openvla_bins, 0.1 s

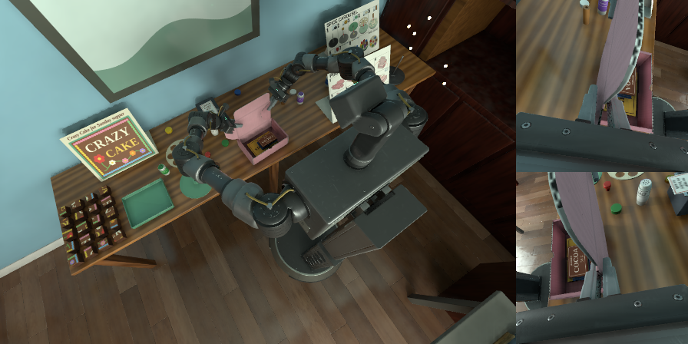R 57 -351 1280, -54 68 49, -58 -73 37, 5. L -99 -253 1237, 64 -10 76, 56 74 -37, 16. Base. Camera 1219, -6 -41 -91

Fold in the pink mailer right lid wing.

128 128 128 128 128 128 0 128 128 128 128 128 128 43 128 128 128
